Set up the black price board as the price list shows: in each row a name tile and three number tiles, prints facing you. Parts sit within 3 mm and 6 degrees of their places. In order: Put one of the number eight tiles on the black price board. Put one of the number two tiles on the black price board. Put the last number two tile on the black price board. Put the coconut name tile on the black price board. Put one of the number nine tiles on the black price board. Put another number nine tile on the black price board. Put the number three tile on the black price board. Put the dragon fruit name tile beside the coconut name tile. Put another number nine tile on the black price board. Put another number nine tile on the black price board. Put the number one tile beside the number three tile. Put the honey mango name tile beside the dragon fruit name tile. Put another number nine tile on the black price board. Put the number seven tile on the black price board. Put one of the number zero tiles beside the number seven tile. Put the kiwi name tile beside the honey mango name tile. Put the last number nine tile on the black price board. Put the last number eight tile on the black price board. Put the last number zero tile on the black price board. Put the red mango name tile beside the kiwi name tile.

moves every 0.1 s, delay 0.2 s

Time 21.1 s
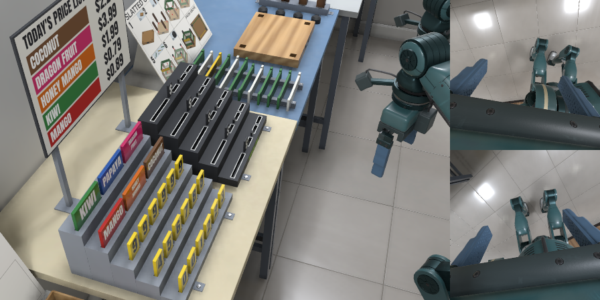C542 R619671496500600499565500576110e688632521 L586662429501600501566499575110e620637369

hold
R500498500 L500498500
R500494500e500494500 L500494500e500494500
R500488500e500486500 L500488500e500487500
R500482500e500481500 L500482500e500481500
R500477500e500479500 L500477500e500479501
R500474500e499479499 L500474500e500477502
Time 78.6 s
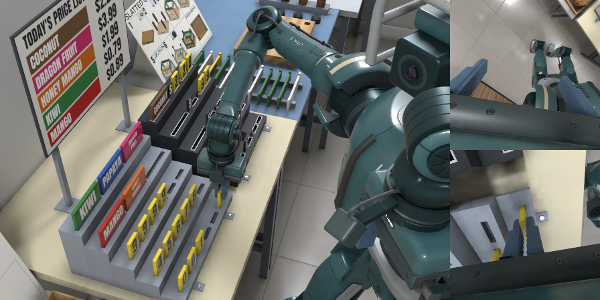C542 R506741479500600501595500467007e535657542 L551621331500600501479499598110e619596322

R496472515
R492469528
R489470538
R488473542
R488475544
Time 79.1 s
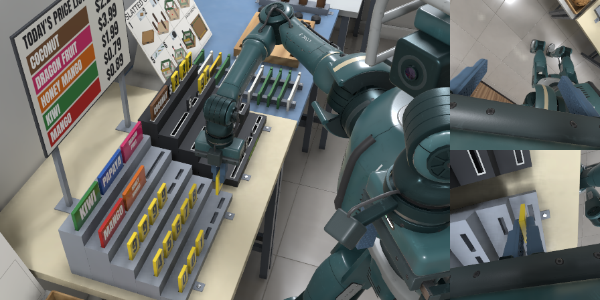C542 R505729485500600500595500467007e544656547 L551621331500600501479499598110e619596322

R488475544
R488475544
R487475544
R488476543
R488476544
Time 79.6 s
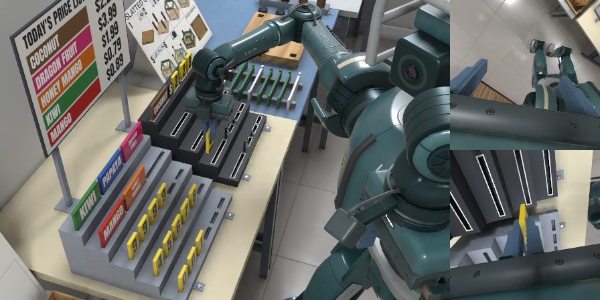C542 R499714509500600499595500468007e560660552 L551621331500600501479499598110e619596322

R488476544
R488475544
R487475544
R488477543
R490488538
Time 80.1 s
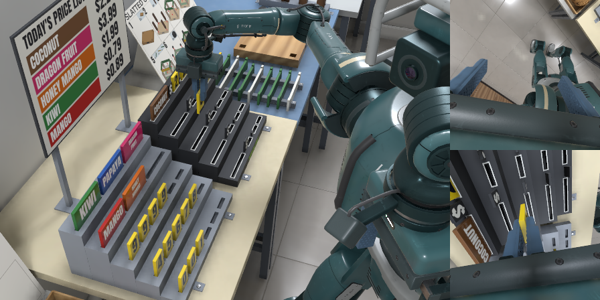C542 R492701533500600499595499468007e563660553 L551621331500600501479499598110e619596322

R492503530
R494520519
R497532508e502505500
R500531503500500500500
R500523500
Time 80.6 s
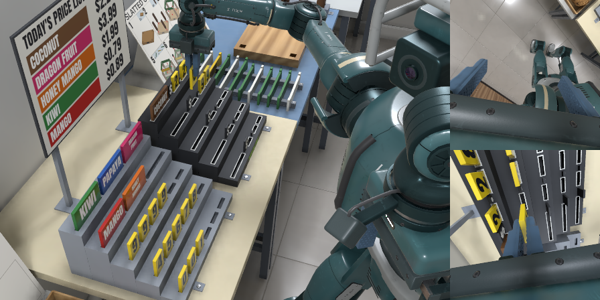C542 R488699551500600499595499468007e561659553 L551621331500600501479499598110e619596322

R500512499
hold
R500500500
R500500500
hold
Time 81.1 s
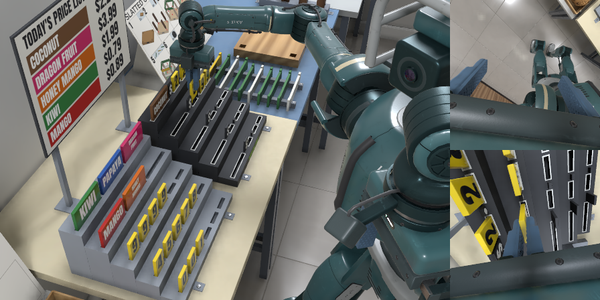C542 R488709552500600499595499468007e562660553 L551621331500600501479499598110e619596322

R500502500
R500505500
R500508500
R501511500
R501512500
R500511500
R500507500
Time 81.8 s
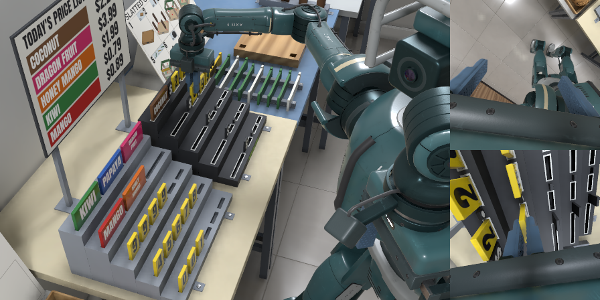C542 R488712552501600499595499468007e562660553 L551621331500600501479499598110e619596322

hold
hold
R500501500500500500521
R500500500
R500499500
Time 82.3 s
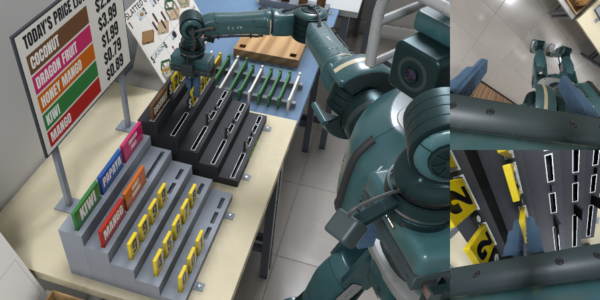C542 R488715552500600499595499468007e562660553 L551621331500600501479499598110e619596322

R500496500
R500488499
R498479497
R492471487
R484469475
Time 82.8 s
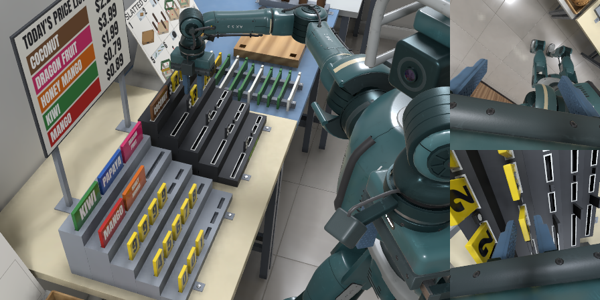C542 R488713552500600499595499468028e562660553 L551621331500600501479499598110e619596322

R478474464
R475482458
R474488455
R474492455
R473493454
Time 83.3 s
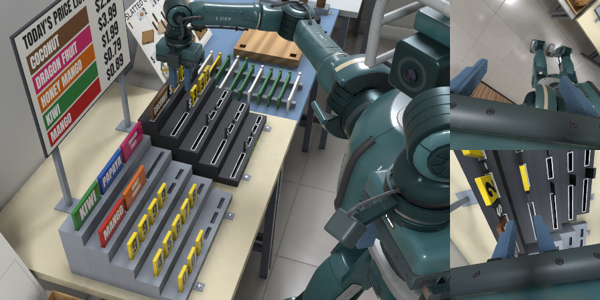C542 R479699537500600499595500468028e551657550 L551621331500600501479499598110e619596322

R473492454e465486480
R473492453
R473493454
R473499455
R475505458
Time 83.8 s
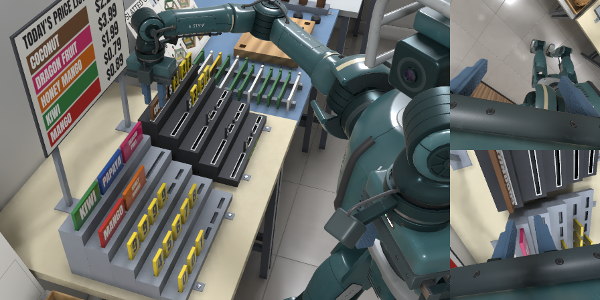C542 R464695512501600500595499468028e532650540 L551621331500600501479499598110e619596322

R482517468
R489526480
R495528492
R498523498
R500513500
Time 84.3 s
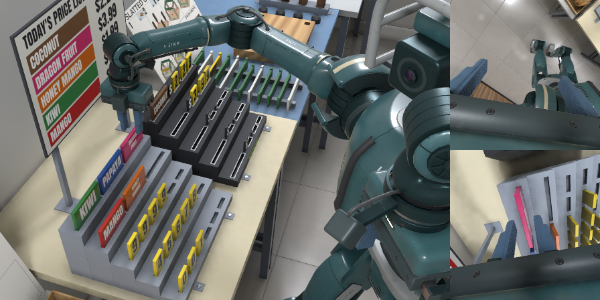C542 R453700493501600500595499468028e519650528 L551621331500600501479499598110e619596322

hold
hold
hold
R500500500501500500472
hold
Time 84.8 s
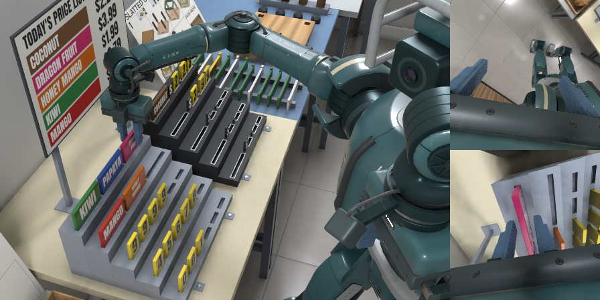C542 R452707492501600499595499468028e518652528 L551621331500600501479499598110e619596322

hold
hold
hold
hold
R500494501
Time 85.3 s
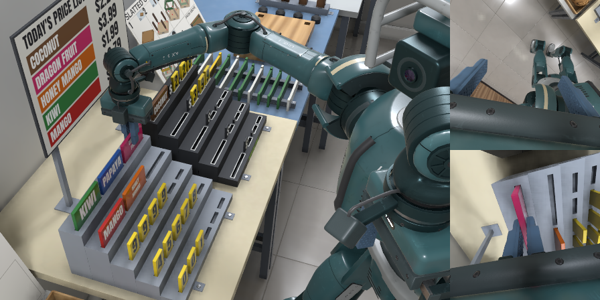C542 R452707492501600500595500468007e518652528 L551621331500600501479499598110e619596322

R501483502
R507478509
R517483522
R526492534
R531497541
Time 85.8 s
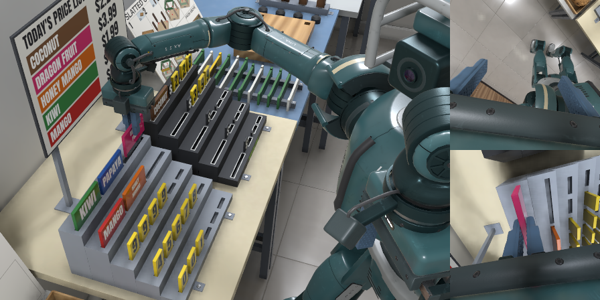C542 R455700495500600500595500468007e519651529 L551621331500600501479499598110e619596322

R533501543
R533504544
R531508541
R528514536
R520519526
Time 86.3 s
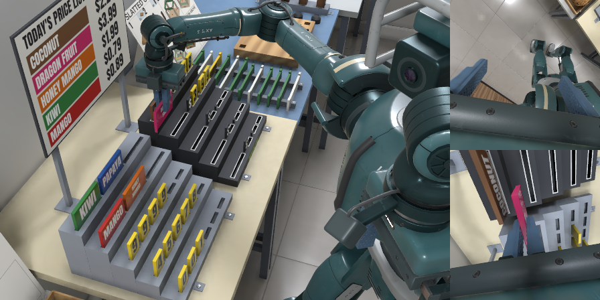C542 R472700518500600500595500468007e538654544 L551621331500600501479499598110e619596322

R510522513499499500500
R503517503
R501508500500500500500
R500501500
hold
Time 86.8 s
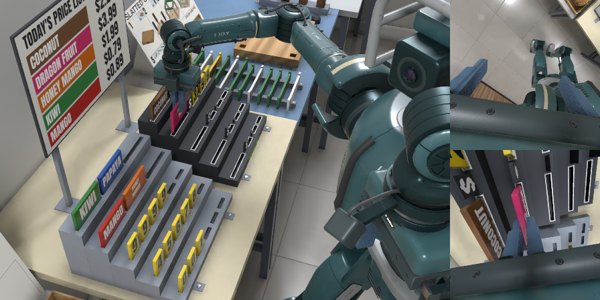C542 R479709527500600499595500468007e550658550 L551621331500600501479499598110e619596322

hold
R499502500
R500505500501501499500
R500508500
R500510500500500500500
R501512500
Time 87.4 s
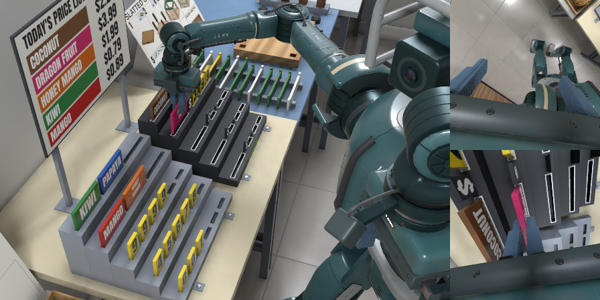C542 R479711527501600500595499467007e550658550 L551621331500600501479499598110e619596322

R501512500
R500507500
hold
hold
R500501500500500500521
R500500500
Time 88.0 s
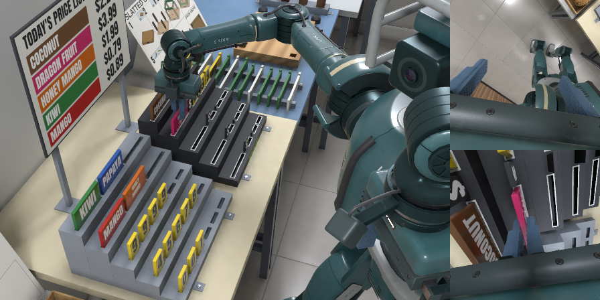C542 R479715527500600500595500468007e550658550 L551621331500600501479499598110e619596322

R500499500
R500496500
R500489500
R499481498
R499475490
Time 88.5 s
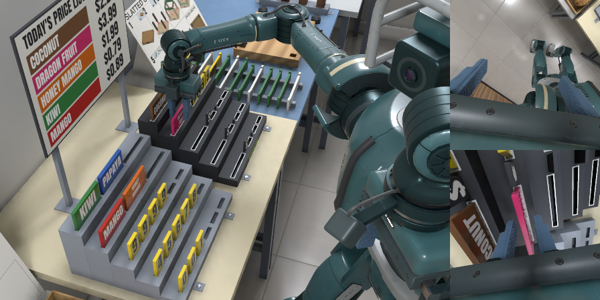C542 R479715527500600500595500468028e550658550 L551621331500600501479499598110e619596322

R498474480
R496485467e484493492
R495497456e478492490
R494504450e475493488
R494507450e474493486
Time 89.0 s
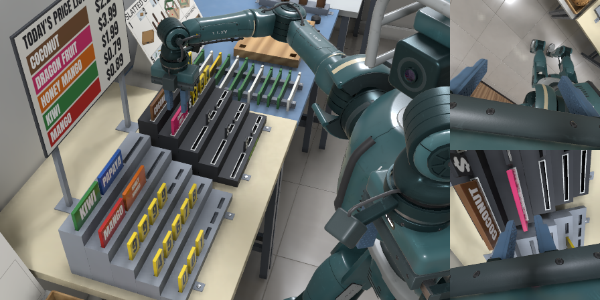C542 R478704519500600500595500468028e546656548 L551621331500600501479499598110e619596322

R495508449e470495482
R495508449e471496481
R495508449
R495508451
R495511451
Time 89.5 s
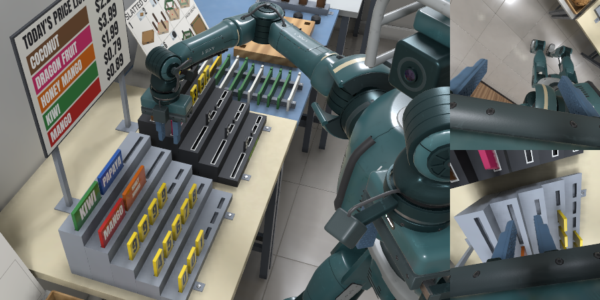C542 R475707491501600501595500468028e531653540 L551621331500600501479499598110e619596322

R495516453
R496521464
R497525478
R499525490
R500521497e496505495
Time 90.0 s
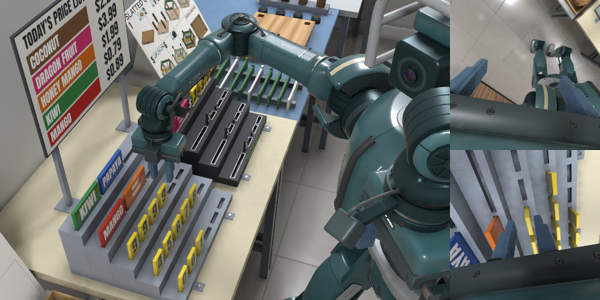C542 R472715466501600501595500468028e516654526 L551621331500600501479499598110e619596322

R500512500
hold
R500501501
hold
hold
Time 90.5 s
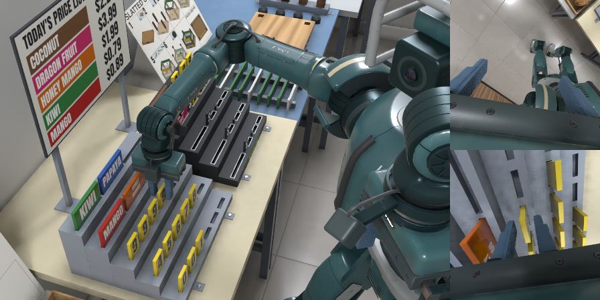C542 R472724463500600501595500468028e514656523 L551621331500600501479499598110e619596322

hold
R500500500500500500472
hold
hold
hold
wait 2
